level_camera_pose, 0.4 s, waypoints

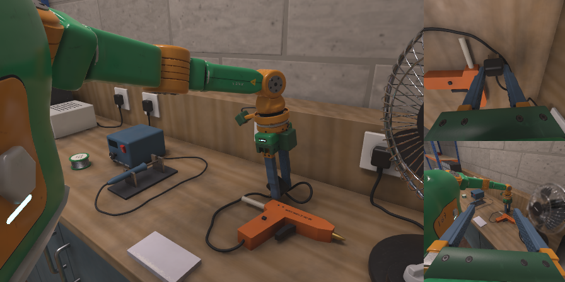R 41 -23 53, -10 20 97, 99 3 10, 80. L 133 340 553, 15 99 -3, 67 -8 74, 35. Camera 381, -2 38 93, 100 5 0
R510494263490520597599503510080 L533585388515599497567492574035

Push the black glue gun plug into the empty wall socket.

L531577395524596512585473545000
